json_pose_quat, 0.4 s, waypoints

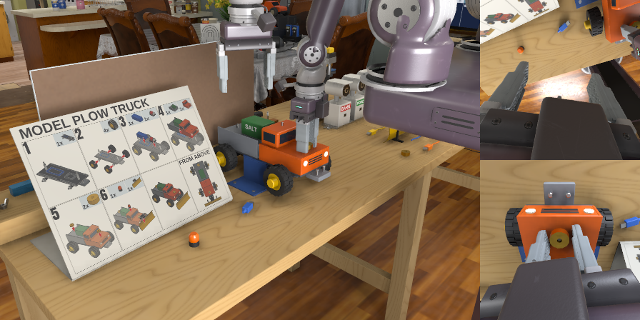R 350 50 929, 0 0 -100, -18 98 0, 34. L 375 232 1108, 1 0 -100, -50 -87 -1, 85. Base. Camera -259 852 1329, 66 -63 -40, -69 -72 -2
{"right": {"position": [0.350, 0.050, 0.929], "rotation": [0.002, -0.091, 0.996, -0.001], "gripper": 0.034}, "left": {"position": [0.375, 0.232, 1.108], "rotation": [0.002, -0.966, 0.258, -0.005], "gripper": 0.085}, "base": [0.000, 0.000, 0.000]}

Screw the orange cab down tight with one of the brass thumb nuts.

{"right": {"rotation": [0.001, -0.072, 0.997, -0.002], "gripper": 0.000}, "left": {"position": [0.374, 0.231, 1.108], "rotation": [0.003, -0.966, 0.258, -0.004]}}
